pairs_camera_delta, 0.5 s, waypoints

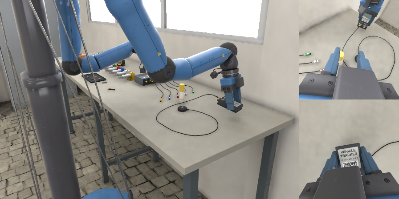R 355 23 1028, 19 96 19, -69 27 -67, 55. L 114 -139 1181, 80 57 -16, -41 35 -84, 44. Base. Camera 477, -4 -93 -37

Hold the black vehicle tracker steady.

R: position x=-36 y=+0 z=-4 rotation rx=+9.1 ry=-17.8 rz=+5.3 grip=-10 | L: position x=+41 y=+31 z=-76 rotation rx=-0.1 ry=+0.1 rz=-0.1 | base forward=+0 left=+0 turn_left=+0.0
